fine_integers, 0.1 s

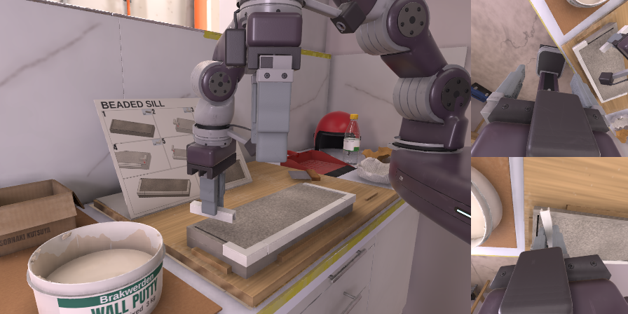R 481 -118 101, 2 -11 -99, -41 -91 9, 15. L 406 83 256, 0 0 -100, 0 -100 0, 94. Base. Camera 440 421 312, 0 -98 -22, -100 0 1
48097,-11772,10110,29662,-6417,631,1509,40556,8338,25649,-31407,0,34,9400,0,0,0

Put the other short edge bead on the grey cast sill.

47560,-10139,9922,28625,-9692,454,0,40547,8341,25651,-31412,0,15,9400,6,3,5
